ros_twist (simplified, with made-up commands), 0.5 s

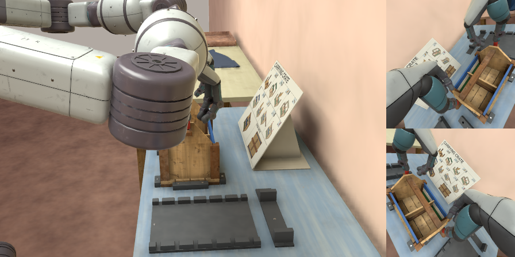R 679 -10 212, -18 -3 -98, 97 17 -18, 24, tips 20 36 153, 30 80 155, 6 81 154. L 741 212 212, -13 12 -98, -75 63 18, 24, tips 21 -36 153, 30 -80 154, 5 -81 155. Base. Camera 353 -1053 623, 27 88 -38, 95 -30 -3

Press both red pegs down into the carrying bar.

right_twist: {linear: {x: 0.001, y: 0.000, z: -0.023}, angular: {x: 0.00, y: 0.00, z: 0.00}}
right_gripper: {position: 0.024}
right_thumb: {thumb_x: 0.003, thumb_y: -0.001, thumb_z: 0.000}
right_index: {index_x: 0.000, index_y: 0.000, index_z: 0.000}
right_middle: {middle_x: 0.000, middle_y: 0.000, middle_z: 0.000}
left_twist: {linear: {x: 0.001, y: 0.001, z: -0.026}, angular: {x: -0.02, y: 0.00, z: 0.00}}
left_gripper: {position: 0.024}
left_thumb: {thumb_x: 0.000, thumb_y: 0.000, thumb_z: 0.000}
left_index: {index_x: 0.000, index_y: 0.000, index_z: 0.000}
left_middle: {middle_x: 0.000, middle_y: 0.000, middle_z: 0.000}
cmd_vel: {linear: {x: 0.000, y: 0.000}, angular: {z: 0.000}}
